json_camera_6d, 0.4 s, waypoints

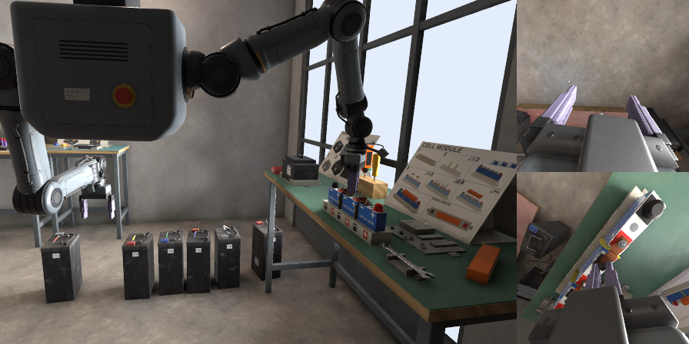R 318 57 1048, -4 98 18, 49 -14 86, 12. L -643 173 1242, -3 98 19, 100 2 7, 94. Base. Camera 1175, 3 -98 -19
{"right": {"position": [0.318, 0.057, 1.048], "rotation": [-0.873, -0.123, 0.473, 0.487, -0.143, 0.862], "gripper": 0.012}, "left": {"position": [-0.643, 0.173, 1.242], "rotation": [-0.062, -0.188, 0.980, 0.997, 0.022, 0.068], "gripper": 0.094}, "base": [0.000, 0.000, 0.000]}

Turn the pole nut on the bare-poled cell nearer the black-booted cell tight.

{"right": {"position": [0.313, 0.058, 1.044], "rotation": [-0.107, -0.191, 0.976, 0.994, 0.015, 0.112], "gripper": 0.000}, "left": {"position": [-0.643, 0.174, 1.242], "rotation": [-0.062, -0.188, 0.980, 0.997, 0.022, 0.068], "gripper": 0.094}, "base": [0.000, 0.000, 0.000]}
